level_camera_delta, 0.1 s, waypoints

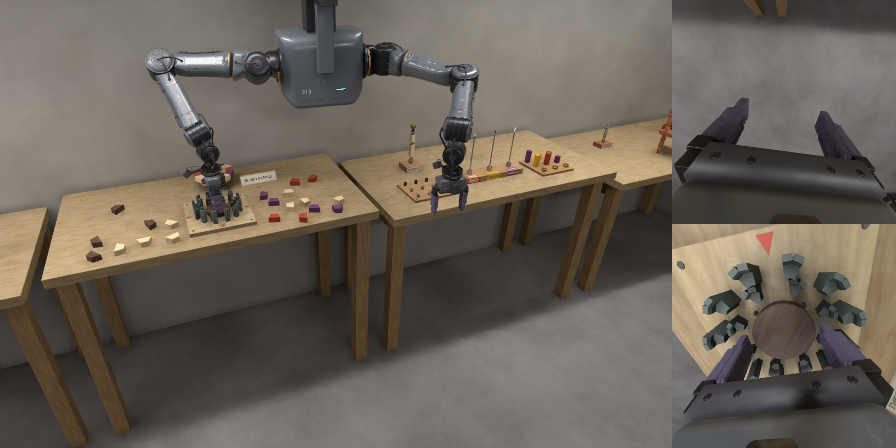R -477 862 1609, 0 100 0, -37 0 93, 94. L 381 817 1458, 0 100 0, 97 0 22, 94. Base. Camera 1782, -1 51 86, 100 2 0

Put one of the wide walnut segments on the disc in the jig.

R439466506500483500460 L500500500 B500500500
